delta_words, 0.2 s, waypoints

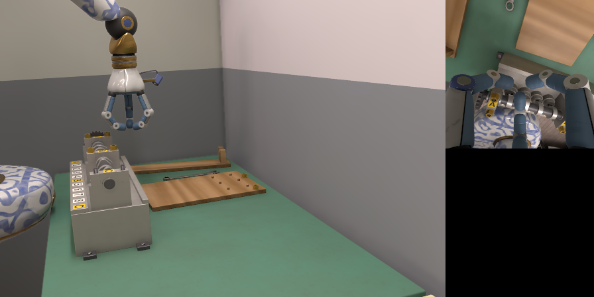R -238 191 1111, -1 100 0, 15 0 -99, 20, tips 0 -18 133, 16 9 133, -15 9 133. Base. Camera 353, -1 22 98, 100 4 0

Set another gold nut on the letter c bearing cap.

R right 50 down 1 near 8 ccw 11 open 1t500500501i500500500m500500500
